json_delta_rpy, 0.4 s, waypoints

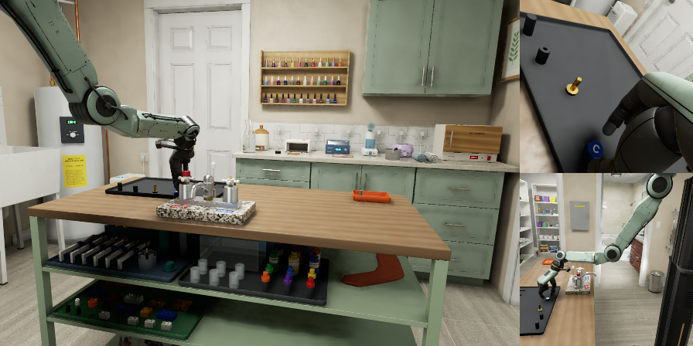R 686 40 864, 0 0 -100, 67 74 0, 21, tips 19 29 148, 20 85 150, 9 53 79, -13 51 70. Base. Camera -340 -804 1143, 89 42 -17, 43 -90 2

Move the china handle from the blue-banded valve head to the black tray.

{"arm": {"position": {"x": -21.1, "y": -52.1, "z": 107.4}, "rotation": {"roll": 0.0, "pitch": 0.0, "yaw": -22.5}, "grip": 0.21, "thumb": {"thumb_x": 0.9, "thumb_y": -2.7, "thumb_z": 0.2}, "index": {"index_x": 0.2, "index_y": 1.2, "index_z": 0.3}, "middle": {"middle_x": -0.7, "middle_y": -0.3, "middle_z": 8.6}, "ring": {"ring_x": 0.0, "ring_y": -2.6, "ring_z": 9.7}}, "base": {"forward": 0.1, "left": 0.0, "turn_left": 0.0}}
